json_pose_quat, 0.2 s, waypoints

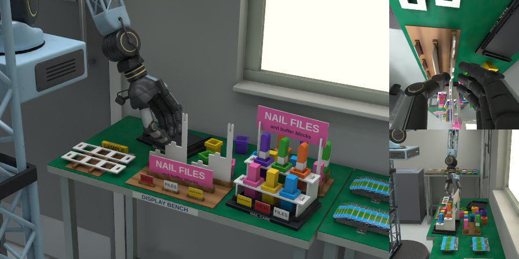R 525 -87 901, 13 -46 -88, 99 13 8, 15, tips 0 -21 176, 30 18 178, 0 18 178, -30 18 178. Camera -756 -957 1605, 78 48 -41, 53 -85 2
{"arm": {"position": [0.525, -0.087, 0.901], "rotation": [0.210, 0.648, 0.720, -0.131], "gripper": 0.015, "thumb": [0.000, -0.021, 0.176], "index": [0.030, 0.018, 0.178], "middle": [0.000, 0.018, 0.178], "ring": [-0.030, 0.018, 0.178]}}

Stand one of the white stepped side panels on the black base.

{"arm": {"position": [0.524, -0.086, 0.882], "rotation": [0.207, 0.649, 0.721, -0.128]}}
